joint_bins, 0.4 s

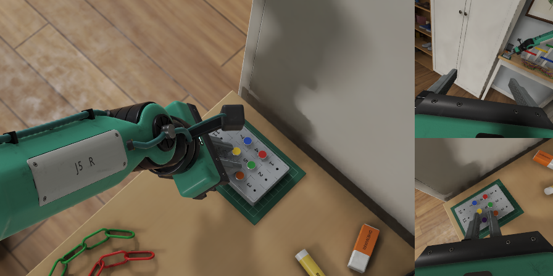R joints -12 73 -31 84 25 -20 -112, 438 -682 34, 54 -22 -81, -38 -92 0, 18. L joints -12 11 -7 104 89 -60 103, 455 75 154, 37 -92 -15, -91 -39 13, 110. Torso joints 829. Camera 154 -887 886, 31 26 -91, 70 -71 3

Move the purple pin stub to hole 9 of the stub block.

128 132 128 131 130 127 129 41 128 128 128 128 128 128 128 255 128
